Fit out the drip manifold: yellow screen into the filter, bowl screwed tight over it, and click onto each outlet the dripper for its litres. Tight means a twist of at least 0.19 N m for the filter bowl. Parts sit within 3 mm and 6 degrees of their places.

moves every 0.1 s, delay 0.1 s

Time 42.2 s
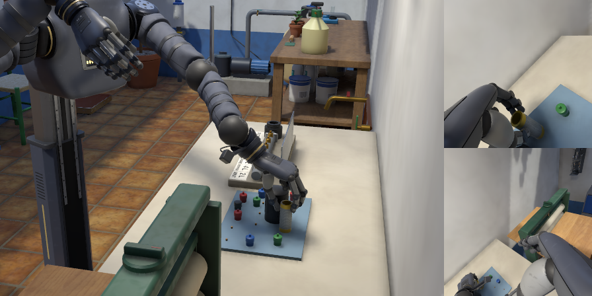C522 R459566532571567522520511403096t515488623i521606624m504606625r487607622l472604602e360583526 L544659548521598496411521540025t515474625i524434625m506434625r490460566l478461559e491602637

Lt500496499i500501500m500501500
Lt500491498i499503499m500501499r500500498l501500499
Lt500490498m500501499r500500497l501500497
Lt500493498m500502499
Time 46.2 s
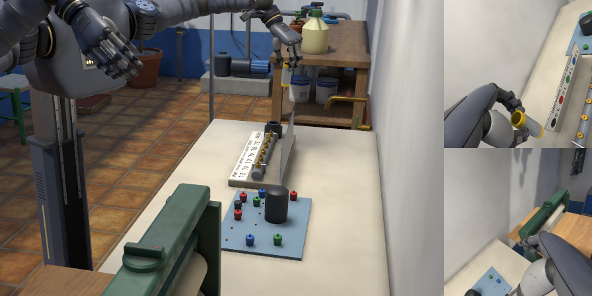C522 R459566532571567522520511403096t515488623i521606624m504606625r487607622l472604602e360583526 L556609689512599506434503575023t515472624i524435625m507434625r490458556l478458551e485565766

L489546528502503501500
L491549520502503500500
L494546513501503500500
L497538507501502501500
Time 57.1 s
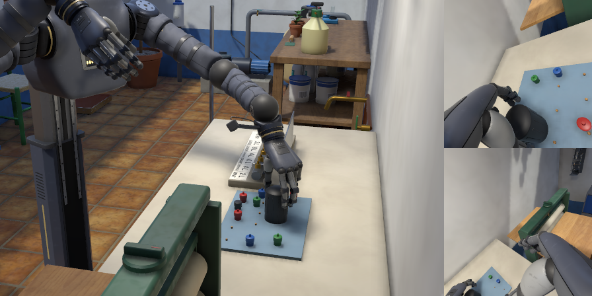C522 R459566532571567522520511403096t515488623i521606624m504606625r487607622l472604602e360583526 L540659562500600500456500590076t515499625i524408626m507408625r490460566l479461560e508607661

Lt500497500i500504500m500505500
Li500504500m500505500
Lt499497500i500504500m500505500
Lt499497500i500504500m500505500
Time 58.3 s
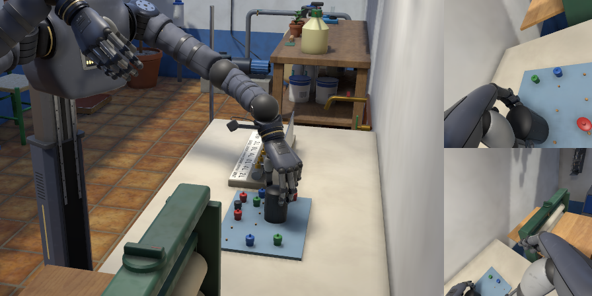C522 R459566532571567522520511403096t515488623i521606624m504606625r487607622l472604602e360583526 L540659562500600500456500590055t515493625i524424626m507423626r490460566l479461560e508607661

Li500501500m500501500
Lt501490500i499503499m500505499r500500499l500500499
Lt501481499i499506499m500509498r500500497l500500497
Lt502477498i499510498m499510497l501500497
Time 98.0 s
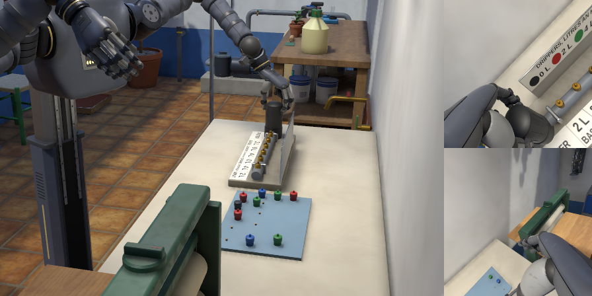C522 R459566532571567522520511403096t515488623i521606624m504606625r487607622l472604602e360583526 L552645703500600501411499545050t515489625i524423626m506423625r490459557l478459552e485555764

L500500500500521500500r500498499l500499499
L500500500500519500500
L500500501500518500500
L500500500500518500500e495521509
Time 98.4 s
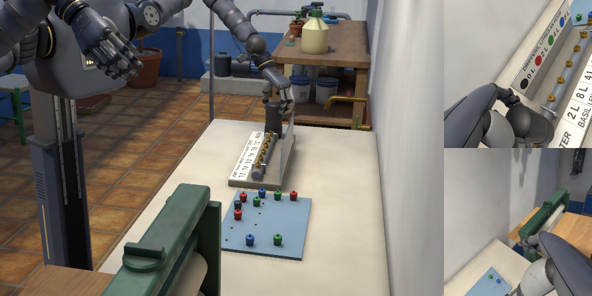C522 R459566532571567522520511403096t515488623i521606624m504606625r487607622l472604602e360583526 L552645703500600500428500570050t516489625i524424626m506423625r490457556l478458551e486551762

L500500500500519500500
L499500500500520500500
L499500500500527500500t499477496
L499500500500536500500
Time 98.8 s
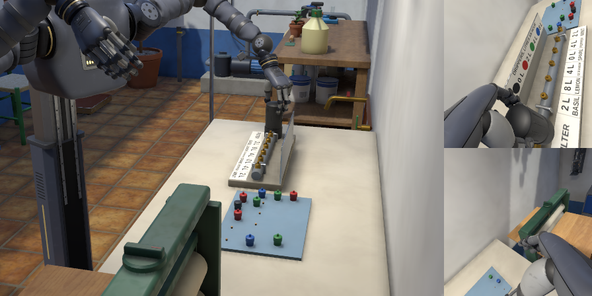C522 R459566532571567522520511403096t515488623i521606624m504606625r487607622l472604602e360583526 L552645702500600500450500587050t516489625i524423626m506423625r490457556l478458551e485559765

L499500500500543500500
L499500500500549500500
L499500500500554500500
L499500500500556500500
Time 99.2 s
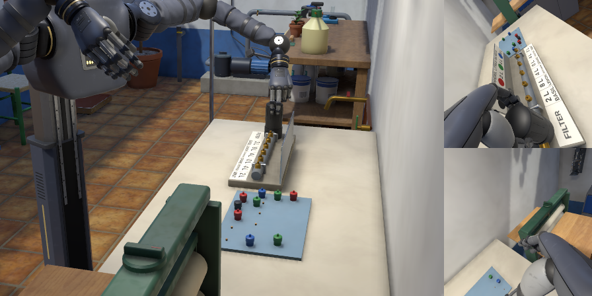C522 R459566532571567522520511403096t515488623i521606624m504606625r487607622l472604602e360583526 L551645702500600500514500599050t515489624i524424626m506423625r490457556l478458551e492569762

L499500500500553500500
L500500500501546500500e525520472
L500500500501538500500
L500500501501531500500
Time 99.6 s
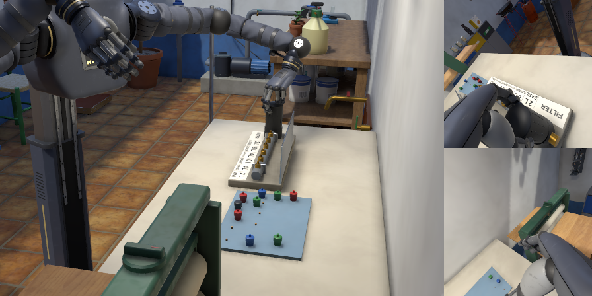C522 R459566532571567522520511403096t515488623i521606624m504606625r487607622l472604602e360583526 L551645702500600500576500566050t517489624i524424626m506423625r490457556l478458551e503581750

L500500501501525500500
L499500501501519500500t495477497m501510498
L499500501500513500500t493477496
L500500501500507500500
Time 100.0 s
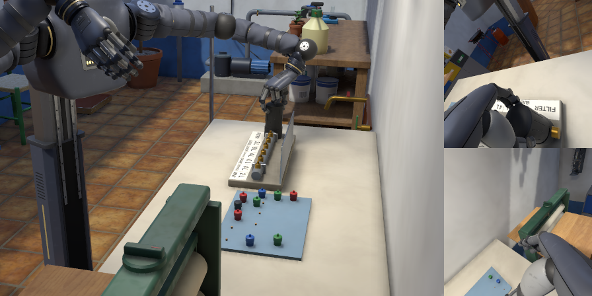C522 R459566532571567522520511403096t515488623i521606624m504606625r487607622l472604602e360583526 L551646702500600500593500538050t519489625i523423626m506424625r490457556l478458551e508584744

hold
Lt491477496
hold
L500500501500503500500
L500500500500508500500
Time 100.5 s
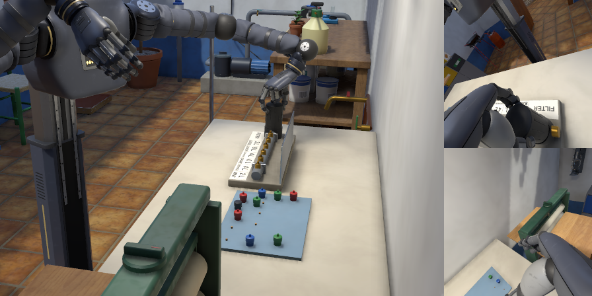C522 R459566532571567522520511403096t515488623i521606624m504606625r487607622l472604602e360583526 L551646703500600500594500535050t519489624i523423626m506424626r490457556l478458551e508584743

L500500500500512500500t490477496
L500500500500512500500
L500500499500510499500
Lt487477495
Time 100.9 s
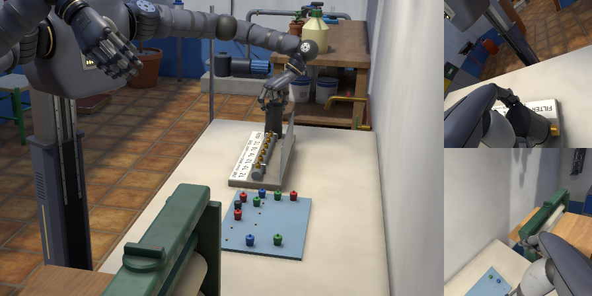C522 R459566532571567522520511403096t515488623i521606624m504606625r487607622l472604602e360583526 L551646703500600500597500525050t520488625i523423626m506424626r490457556l478458551e509585742

hold
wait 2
Lt492486498i500508499m501507498
Lt498497500i500502500m500502500
Lt500501500i500499500m500499500
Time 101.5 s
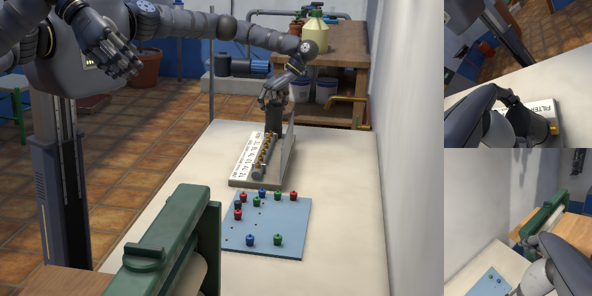C522 R459566532571567522520511403096t515488623i521606624m504606625r487607622l472604602e360583526 L551646703500600500598500521050t520488624i524423626m506423626r490457556l478458551e509585741

L501500498500502500500t499502500i499497500m500498500
L500500499t498503500i499497500m500496500
Lt498505500i500494500m500493500r500501501l500500501
Lt496511500i500488500m500487500r500502504l501502503
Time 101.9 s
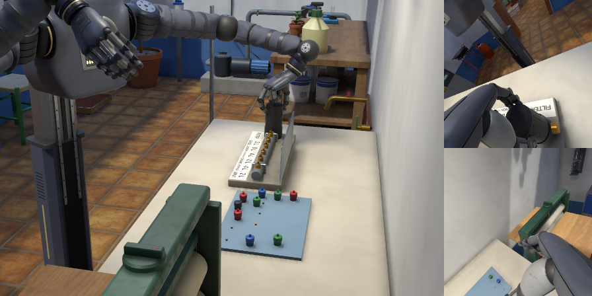C522 R459566532571567522520511403096t515488623i521606624m504606625r487607622l472604602e360583526 L551645703500600500598500519056t521491624i523420626m506421626r490457556l478458551e510585741

Lt496507500m501490500l501503504
Lt496502500r500501506l500501503
Lr500501505l500501502
Lr500501504l500500502
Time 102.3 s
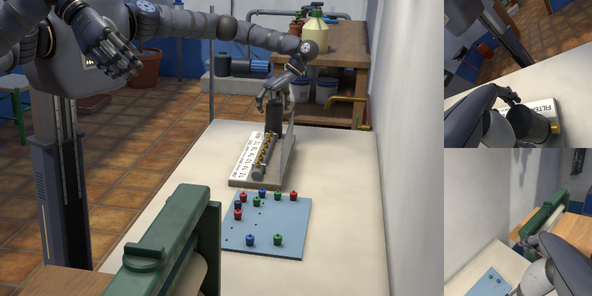C522 R459566532571567522520511403096t515488623i521606624m504606625r487607622l472604602e360583526 L551645703500600500598500519075t516499625i523409626m506409626r490459560l478460555e510585741

Lr500500502
L500498500500498500500r500500502l500500502
L500495500500493500500
L500490500500488500500l500500502
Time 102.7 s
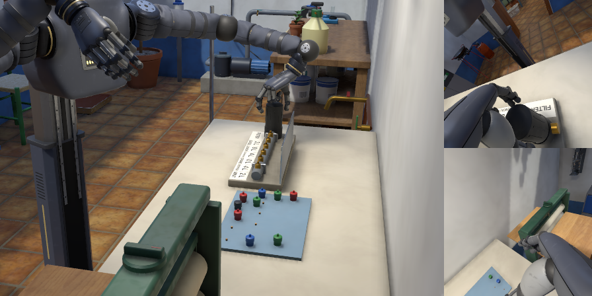C522 R459566532571567522520511403096t515488623i521606624m504606625r487607622l472604602e360583526 L551645703500600500598500520074t515498625i523408626m506409626r490460565l478460557e509585741

L500486501500484500500
L500482500500481500500l501500501
L500481500500481500500l501500501
L499482500500481500500
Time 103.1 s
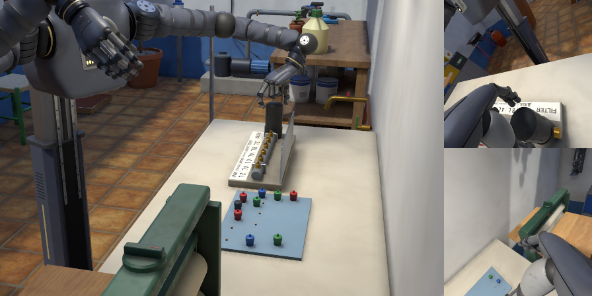C522 R459566532571567522520511403096t515488623i521606624m504606625r487607622l472604602e360583526 L551640703500600500591500541074t515498625i523408626m506409626r490460566l478460559e507582745

L500486500500481500500
L500491500500484500500
L500495500499491500500
hold
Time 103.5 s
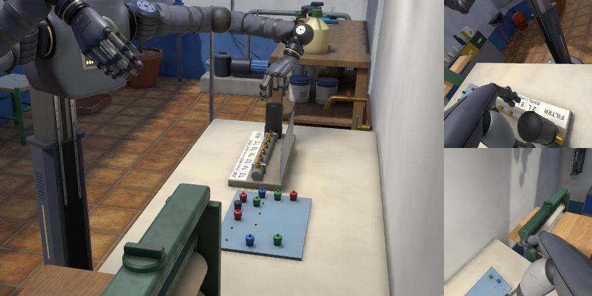C522 R459566532571567522520511403096t515488623i521606624m504606625r487607622l472604602e360583526 L551634703500600501577500563074t515498625i523408626m506409626r490460566l479460559e504579750

hold
hold
Lt500501500i500499500m500502499
Lt500504500i498495500m499518494
Lt499509499i494490499m498536479
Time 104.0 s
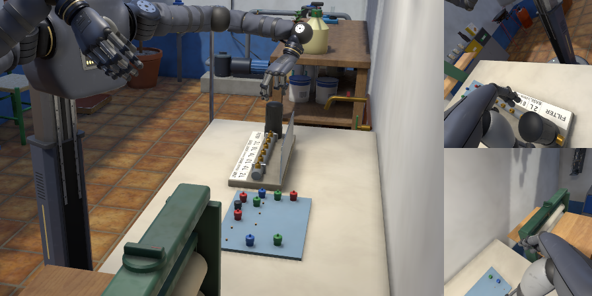C522 R459566532571567522520511403096t515488623i521606624m504606625r487607622l472604602e360583526 L551633703500600500576500565074t515498625i523408626m506409626r490460566l479460559e503579751

Lt500512499i493488498m500542458
Lt500510499i494492498m501528457
Lt500506499
hold
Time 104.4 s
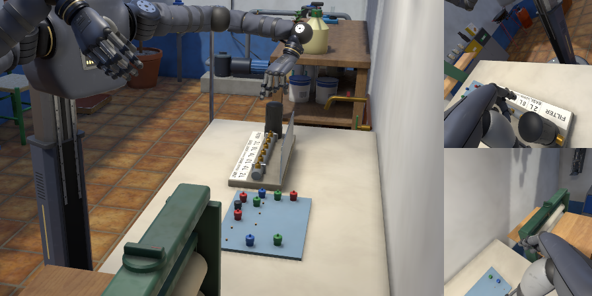C522 R459566532571567522520511403096t515488623i521606624m504606625r487607622l472604602e360583526 L551633703500600500576500565071t515511624i516395624m506455586r490460566l479460559e503579751

Lm500500497
hold
Lt500498500i500505501m500500499
L498497493t500490502i500515502
L496492484500499499500t500487501i500516501
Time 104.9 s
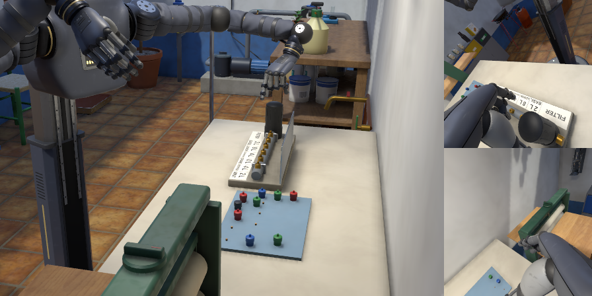C522 R459566532571567522520511403096t515488623i521606624m504606625r487607622l472604602e360583526 L551633703500600500576500565071t515512623i515396624m506456575r490460566l479460559e503579751

L492492470499499499500t500485501i500513500
L489496458498498498500t500489500i500511500
L487502450498498498500t500489500i500513500
L487505449498498498500t500488500i500512500e509504489
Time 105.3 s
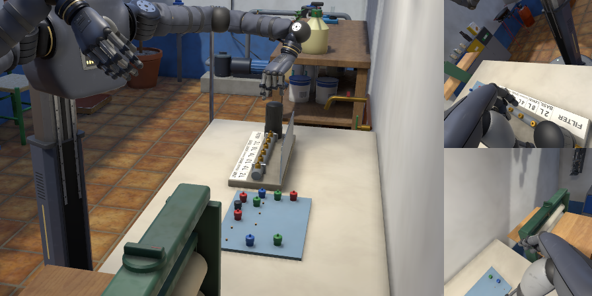C522 R459566532571567522520511403096t515488623i521606624m504606625r487607622l472604602e360583526 L547631688502600498574499567043t515494625i515416625m506456574r490460566l479460559e505580748

L487507449497498498500t500489500i500510500
L487507449497498498500t500490500i500505500
L486509449497498498500t500500499i500501500
L487510450497497497500t500496499i500508499m500500499l500500499
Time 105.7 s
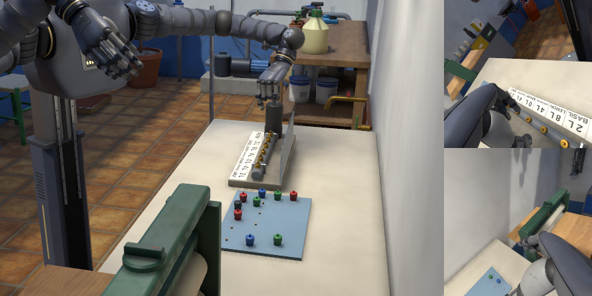C522 R459566532571567522520511403096t515488623i521606624m504606625r487607622l472604602e360583526 L542634669505600496573500569025t515482625i515427625m506457574r490460566l479460559e508582743

L487510450497497497500t500497500i500502500m500500501l500501500
L487511450497498497500m500500501
L487512450497498497500t500499500i499500500m500500501l500500501
L487512450497497497500t501491498i501509498m500500498r500500499l500499499e511511472
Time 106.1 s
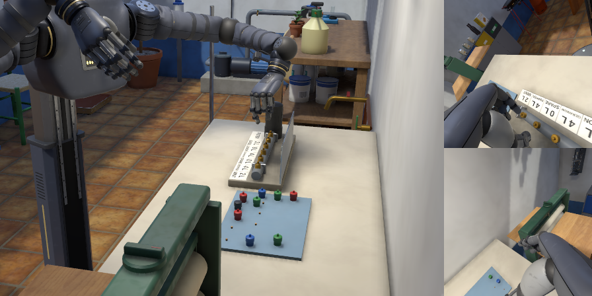C522 R459566532571567522520511403096t515488623i521606624m504606625r487607622l472604602e360583526 L536638648509599492570499571020t515479624i515430625m506457574r490460566l479461559e513588734

L487513450497497497500t500499500i500499500m500499500r500500501l500499500e510510471
L487513450497498497500
L487514450497498497500t499503501m500500501r500500501l500501501
L487515451497497497500
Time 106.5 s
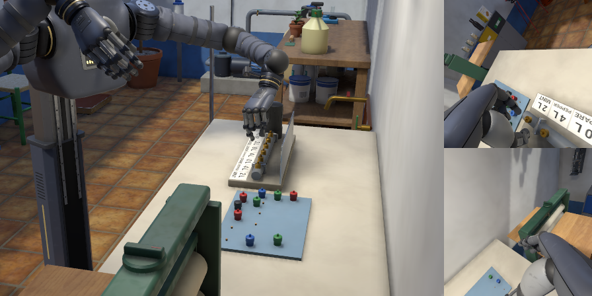C522 R459566532571567522520511403096t515488623i521606624m504606625r487607622l472604602e360583526 L530644626513599489567499574017t515476624i516431625m506456574r490460566l479460559e517593721

L487516451497497497500
L488516452497498497500
L487518453497498497500e501511461
L488521454e499510461
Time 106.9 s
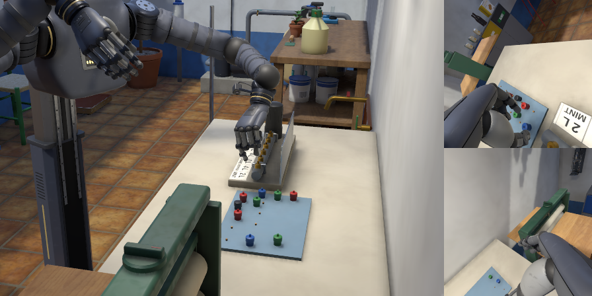C522 R459566532571567522520511403096t515488623i521606624m504606625r487607622l472604602e360583526 L525650605517597486565500576019t515477624i515429625m506457574r490460566l478461560e519599705

L491521463498499498500
L493520474498499498500
L496514487
hold
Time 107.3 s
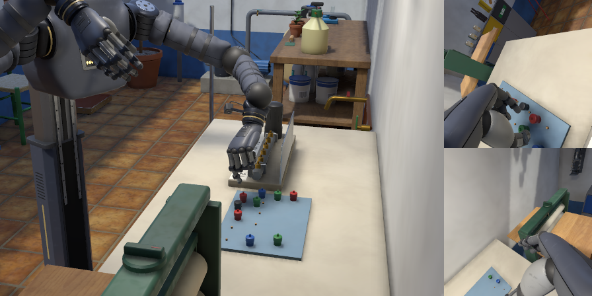C522 R459566531571567522520511403096t515488623i521606624m504606625r487607622l472604602e360583526 L521659589520597484563500577019t515477624i515429625m506457574r490460566l478461560e518604691

hold
hold
L500500500
hold
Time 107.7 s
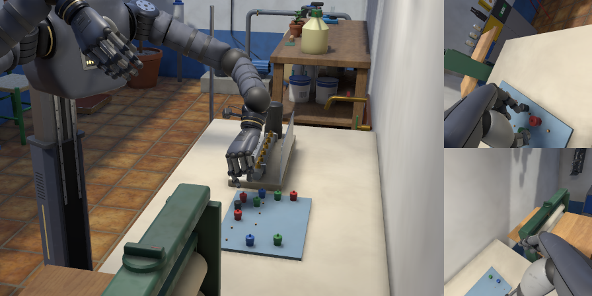C522 R459566532571567522520511403096t515488623i521606624m504606625r487607622l472604602e360583526 L520660588521596483563500578019t515477624i515429625m506457574r490460566l478461560e517605690

L500502499
L499508499
L498514499
L498518499
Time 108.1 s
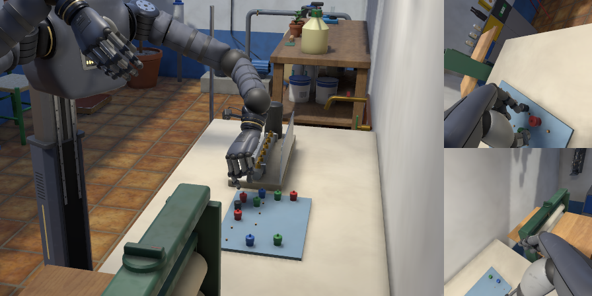C522 R459566532571567522520511403096t515488623i521606624m504606625r487607622l472604602e360583526 L520662587520596483563500578019t515477624i515429625m506457574r490460566l478461560e517605690

L500517499
L500515500
L500510500
L500505501
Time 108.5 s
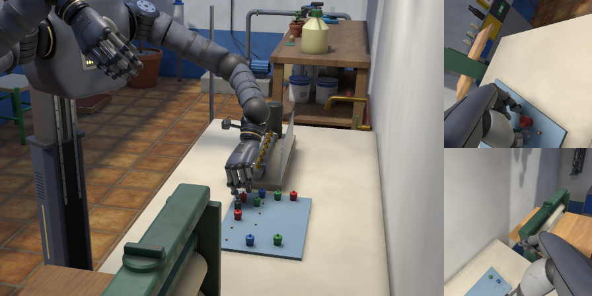C522 R459566532571567522520511403096t515488623i521606624m504606625r487607622l472604602e360583526 L520669587520597484563500578019t515477624i515429625m506457574r490460566l478461560e515609688

hold
hold
L500500500
Lt500495500i499504500
hold
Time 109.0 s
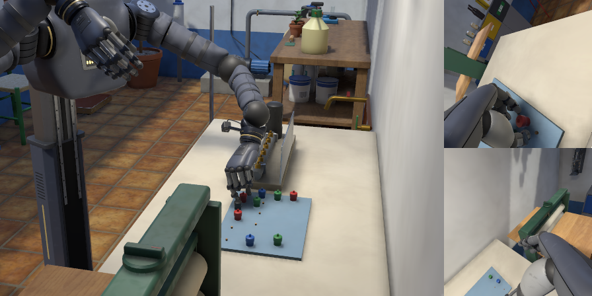C522 R459566532571567522520511403096t515488623i521606624m504606625r487607622l472604602e360583526 L520670587521596483563500578019t515477624i515429625m506457574r490460566l478461560e515609688

Lt500495500i500505500
Lt500496500i500505500
Lt500496500i500505500
Lt500496500i500505500
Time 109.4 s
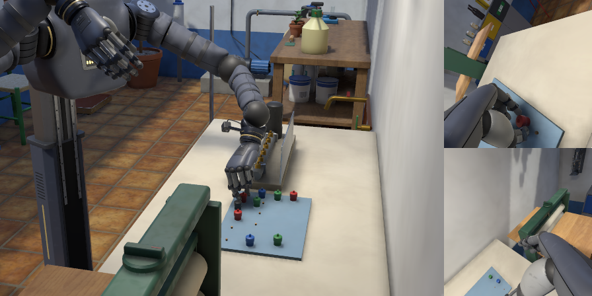C522 R459566532571567522520511403096t515488623i521606624m504606625r487607622l472604602e360583526 L520670587521596483563500578010t515471624i515435626m506457574r490460566l478461560e515609688

Lt500496500i501506500
Lt500493498i501508498r500500499l501500499
Lt502481493i504519492m500500497r500500497l501499498
Lt504470487i506529486l501500497
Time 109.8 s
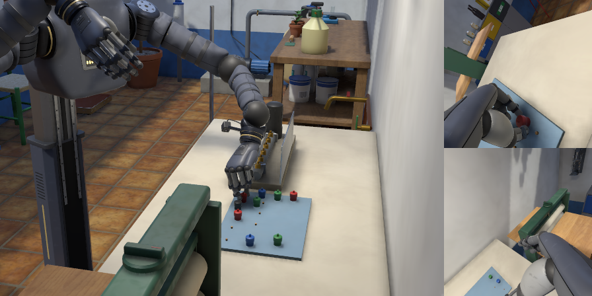C522 R459566532571567522520511403096t515488623i521606624m504606625r487607622l472604602e360583526 L520670587521596483563500578007t515469625i515438626m506457574r490460566l479461559e515609688

L500497500t504469487i506529486m500500497r500500497l501500497
L500488500i505530486m500500497r500500497l500500497
L501478503500498500500t504469487m500500497r500500497
L504469513500494500500m500500497r500500497l500500498
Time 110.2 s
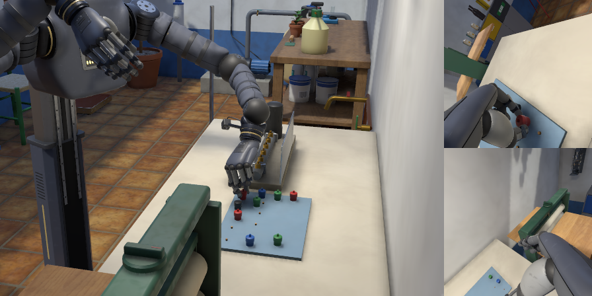C522 R459566532571567522520511403096t515488623i521606624m504606625r487607622l472604602e360583526 L520667587521596484563500578005t515468624i516439625m506456570r491460562l479461556e515609689

L506465525500490500500m500500497r500500497l500499498
L509469538500486500500e507479543
L511475546500484500500m500500497r499499498l500499498
L513481549500483500500
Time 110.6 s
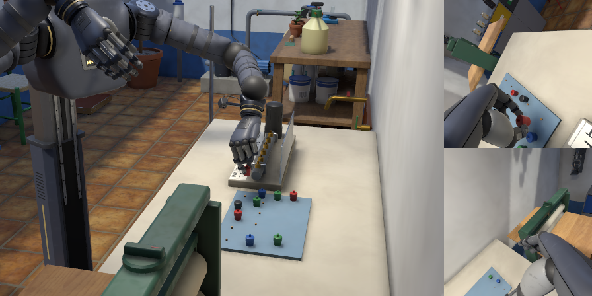C522 R459566532571567522520511403096t515488623i521606624m504606625r487607622l472604602e360583526 L523654599523596487549500587005t515468624i516439625m506456567r491460559l479460553e518601701

L513484549500483500500m500500497r500499498l500499498
L512487550500482500500
L512489550501482501500
L513490549501482501500m500499499r499498499l500499499
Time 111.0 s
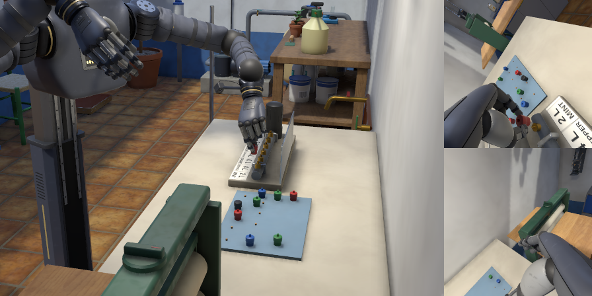C522 R459566532571567522520511403096t515488623i521606624m504606625r487607622l472604602e360583526 L529647621526596493525500597005t515468624i516439625m507456564r490459557l478459551e516595723

L513492549500481500500
L513492549500481500500
L513494550501481500500
L514495550500481500500
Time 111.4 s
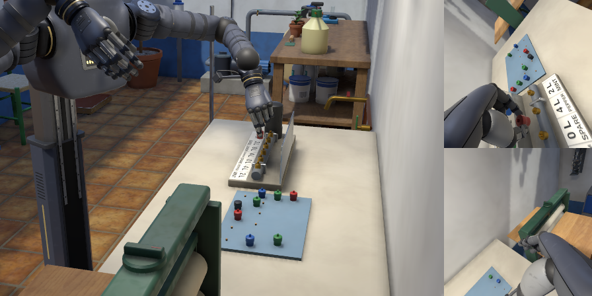C522 R459566532571567522520511403096t515488623i521606624m504606625r487607622l472604602e360583526 L535644642526596501497500600006t515468624i516439625m507455563r490457556l478458551e509587741

L514496551500482500500
L513498552501483500500
L514500552501483500500
L514503551500484500500
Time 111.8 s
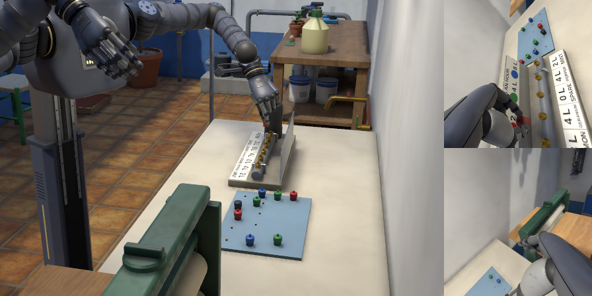C522 R459566532571567522520511403096t515488623i521606624m504606625r487607622l472604602e360583526 L541642664526596508471500596006t515468624i516439625m507455563r490457556l478458551e499577755

L513506547500486500500
L509510536500489500500
L506512523501493500500
L503508511
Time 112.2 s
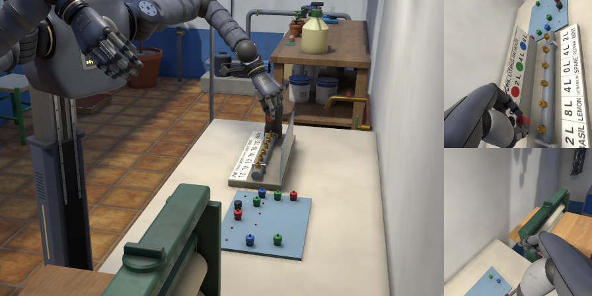C522 R459566532571567522520511403096t515488623i521606624m504606625r487607622l472604602e360583526 L546646682524596512454500589006t515468624i516439625m507455563r490457556l478458551e490568763

L501503503500499500500
hold
hold
hold
